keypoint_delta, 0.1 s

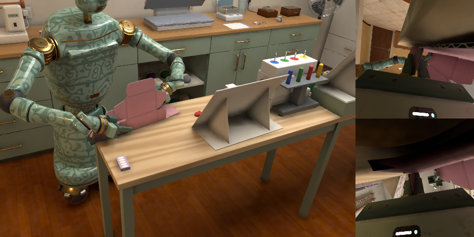R -173 734 1104, 71 44 55, -61 0 79, 3. L -124 719 1272, -71 37 -60, 65 -1 -76, 14. Base. Camera 1515, 3 52 85, 100 -5 0

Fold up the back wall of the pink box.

R499501503498500501504501494 L498472520555509466528515469 B500500500
